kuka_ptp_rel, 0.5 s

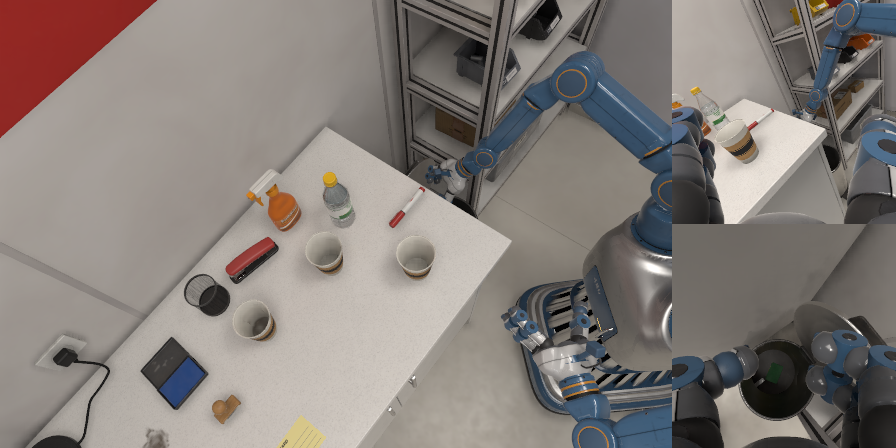R joints 46 49 14 100 -11 -12 46, 544 -417 698, 64 -1 -77, 9 -99 9, 36, tips 0 -30 108, 15 28 109, -15 29 109. L joints -2 14 -20 109 69 88 -55, 432 117 1129, 11 -99 -7, -94 -8 -32, 115, tips 0 72 116, 15 -71 117, -15 -71 117. Torso joints 70. Camera 685 332 2076, 12 -44 -89, -98 8 -17

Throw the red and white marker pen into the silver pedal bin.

R: PTP_REL {A1 5.83, A2 -13.25, A3 13.22, A4 1.72, A5 -5.80, A6 17.80, A7 -6.09}
R: GRIP(32.2)
R: SET_thumb({thumb_x 0.0, thumb_y 0.3, thumb_z -0.1})
R: SET_index({index_x 0.0, index_y -1.6, index_z -0.2})
R: SET_middle({middle_x 0.0, middle_y -1.7, middle_z -0.3})
